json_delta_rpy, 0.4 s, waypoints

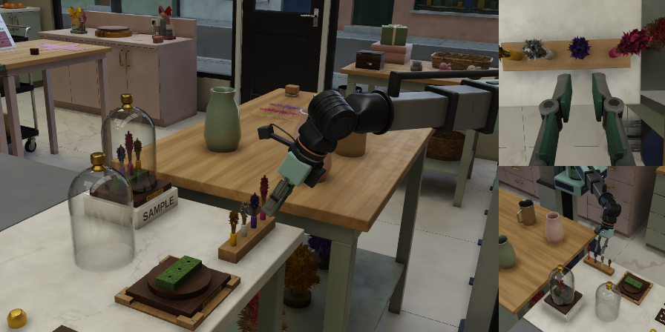R 575 -515 45, 1 -46 -89, -100 -1 0, 22. Base. Camera 1461 -123 490, -84 -42 -35, -46 89 3

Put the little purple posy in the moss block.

{"arm": {"position": {"x": 1.2, "y": -31.2, "z": -38.8}, "rotation": {"roll": 0.0, "pitch": 0.1, "yaw": 0.1}}, "base": {"forward": -0.3, "left": 0.0, "turn_left": 0.0}}
